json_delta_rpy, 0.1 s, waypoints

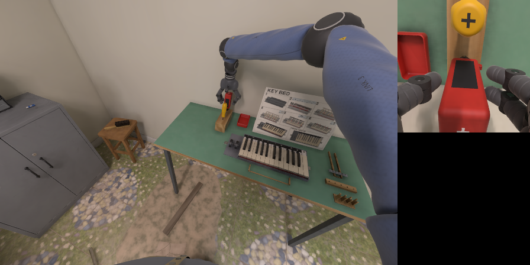R 1029 -17 164, 16 -5 -99, 23 97 -1, 58, tips 0 -41 177, 15 39 178, -15 39 178. Base. Camera 133 5 702, 71 14 -69, 19 -98 -1

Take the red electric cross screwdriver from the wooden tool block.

{"arm": {"position": {"x": 2.1, "y": 0.0, "z": -4.7}, "rotation": {"roll": 0.0, "pitch": -0.5, "yaw": 0.0}, "thumb": {"thumb_x": 0.0, "thumb_y": 0.2, "thumb_z": 0.2}, "index": {"index_x": 0.0, "index_y": -0.3, "index_z": 0.3}, "middle": {"middle_x": 0.0, "middle_y": -0.3, "middle_z": 0.3}}, "base": {"forward": 0.0, "left": 0.4, "turn_left": 0.0}}
